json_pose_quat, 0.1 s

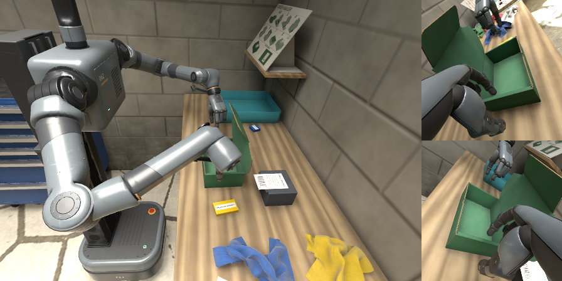R 528 -210 132, 2 11 -99, 30 95 11, 29, tips 17 15 123, 26 77 125, 6 44 75, -13 40 67. L 526 111 134, 0 -5 -100, -41 91 -4, 28, tips 17 -16 124, 26 -77 125, 6 -44 74, -13 -40 67. Base. Camera 433 -742 662, 7 80 -59, 100 -5 5
{"right": {"position": [0.528, -0.210, 0.132], "rotation": [0.000, 0.152, 0.987, 0.054], "gripper": 0.029, "thumb": [0.017, 0.015, 0.123], "index": [0.026, 0.077, 0.125], "middle": [0.006, 0.044, 0.075], "ring": [-0.013, 0.040, 0.067]}, "left": {"position": [0.526, 0.111, 0.134], "rotation": [0.006, 0.207, -0.978, 0.024], "gripper": 0.028, "thumb": [0.017, -0.016, 0.124], "index": [0.026, -0.077, 0.125], "middle": [0.006, -0.044, 0.074], "ring": [-0.013, -0.040, 0.067]}, "base": [0.000, 0.000, 0.000]}

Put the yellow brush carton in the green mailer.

{"right": {"position": [0.533, -0.234, 0.138], "rotation": [0.001, 0.229, 0.973, 0.037], "index": [0.026, 0.077, 0.124], "ring": [-0.013, 0.040, 0.066]}, "left": {"position": [0.524, 0.135, 0.139], "rotation": [0.006, 0.283, -0.959, 0.017], "gripper": 0.029, "thumb": [0.017, -0.015, 0.123], "index": [0.027, -0.078, 0.125], "ring": [-0.013, -0.041, 0.066]}}
